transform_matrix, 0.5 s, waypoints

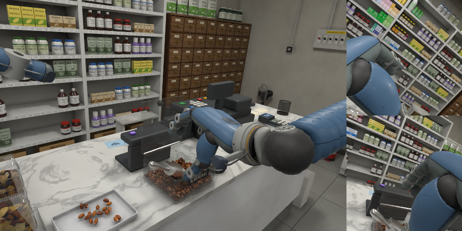R 694 -294 204, 60 0 -80, 75 -34 56, 118, tips 26 4 198, 41 148 200, 11 148 200, -18 65 107. L 714 101 480, 45 -86 -25, -89 -41 -20, 154, tips 26 17 196, 37 -167 199, 7 -168 200, -22 -169 194. Camera 282 133 523, 69 -63 -34, -66 -75 7
right matrix: 0.274 0.754 0.597 0.694 0.941 -0.339 -0.004 -0.294 0.199 0.563 -0.802 0.204; gripper: 0.118; thumb: 0.026 0.004 0.198; index: 0.041 0.148 0.200; middle: 0.011 0.148 0.200; ring: -0.018 0.065 0.107
left matrix: -0.075 -0.891 0.449 0.714 -0.312 -0.406 -0.859 0.101 0.947 -0.204 -0.247 0.480; gripper: 0.154; thumb: 0.026 0.017 0.196; index: 0.037 -0.167 0.199; middle: 0.007 -0.168 0.200; ring: -0.022 -0.169 0.194

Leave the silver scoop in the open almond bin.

right matrix: 0.276 0.760 0.589 0.635 0.941 -0.339 -0.004 -0.311 0.196 0.555 -0.808 0.248; gripper: 0.154; thumb: 0.026 -0.017 0.197; index: 0.042 0.167 0.198; middle: 0.011 0.168 0.200; ring: -0.018 0.065 0.106
left matrix: -0.073 -0.890 0.450 0.714 -0.313 -0.408 -0.858 0.102 0.947 -0.204 -0.249 0.480
